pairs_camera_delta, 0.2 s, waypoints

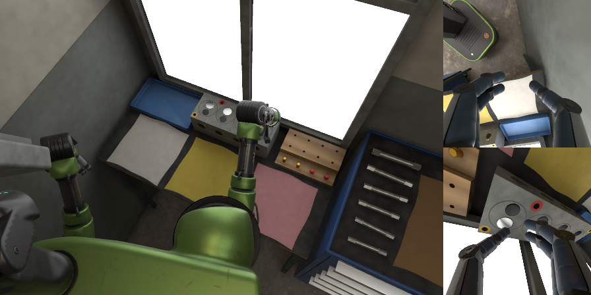R 141 -85 1251, -9 11 99, -99 9 -10, 23, tips 0 -20 145, 12 20 146, -12 20 146. L -485 52 1166, 7 44 90, -69 -63 36, 40, tips 0 29 146, 12 -28 147, -12 -28 147. Base. Camera 1247, -7 -44 -90

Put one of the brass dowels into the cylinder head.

R: position x=+54 y=+44 z=-20 rotation rx=-10.0 ry=+2.4 rz=-7.6 grip=-8 thumb thumb_x=+0 thumb_y=+3 thumb_z=+0 index index_x=+0 index_y=-3 index_z=-1 middle middle_x=+0 middle_y=-3 middle_z=-1 | L: position x=+0 y=+0 z=+0 rotation rx=+0.1 ry=-0.1 rz=+0.1 grip=-1 thumb thumb_x=+0 thumb_y=+0 thumb_z=+0 index index_x=+0 index_y=+0 index_z=+0 middle middle_x=+0 middle_y=+0 middle_z=+0 | base forward=+0 left=+0 turn_left=+0.0
